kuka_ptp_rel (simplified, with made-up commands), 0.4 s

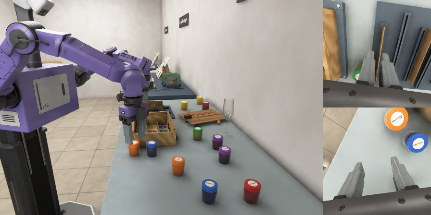R joints 139 -3 14 77 12 -73 61, 580 -140 109, 0 0 -100, 40 92 0, 51. L joints 149 65 33 114 -42 -97 82, 448 333 101, 0 0 -100, -30 95 0, 14. Torso joints 694. Base. Camera 857 -769 434, -26 92 -30, 96 27 -1

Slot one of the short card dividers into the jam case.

R: PTP_REL {A1 0.18, A2 0.03, A3 0.02, A4 0.12, A5 0.02, A6 -0.04, A7 0.02}
L: PTP_REL {A1 -2.32, A2 1.70, A3 -0.27, A4 1.27, A5 -4.23, A6 2.07, A7 1.14}
